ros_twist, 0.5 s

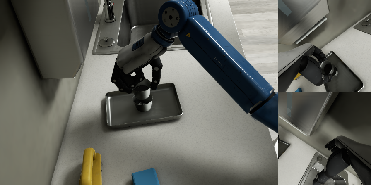R 824 -124 315, 0 0 -100, 100 0 0, 136, tips 21 -15 175, 30 148 177, 6 149 178, -18 150 173, -40 147 146. L 804 182 101, 0 0 -100, -100 0 0, 54, tips 21 -26 177, 34 -102 178, 9 -101 178, -14 -60 80, -31 -59 73. Camera 698 945 771, 11 -73 -67, -99 -5 -11

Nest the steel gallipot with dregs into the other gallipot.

right_twist: {linear: {x: 0.000, y: 0.000, z: 0.000}, angular: {x: 0.00, y: 0.00, z: 0.00}}
right_gripper: {position: 0.136}
right_thumb: {thumb_x: 0.000, thumb_y: 0.000, thumb_z: 0.000}
right_index: {index_x: 0.000, index_y: 0.000, index_z: 0.000}
right_middle: {middle_x: 0.000, middle_y: 0.000, middle_z: 0.000}
right_ring: {ring_x: 0.000, ring_y: 0.000, ring_z: 0.000}
right_little: {little_x: 0.000, little_y: 0.000, little_z: 0.000}
left_twist: {linear: {x: 0.000, y: -0.001, z: -0.053}, angular: {x: 0.00, y: 0.00, z: 0.00}}
left_gripper: {position: 0.039}
left_thumb: {thumb_x: 0.000, thumb_y: 0.000, thumb_z: 0.000}
left_index: {index_x: 0.000, index_y: 0.000, index_z: 0.000}
left_middle: {middle_x: 0.000, middle_y: 0.000, middle_z: 0.000}
left_ring: {ring_x: 0.000, ring_y: 0.000, ring_z: 0.000}
left_little: {little_x: 0.000, little_y: 0.000, little_z: 0.000}
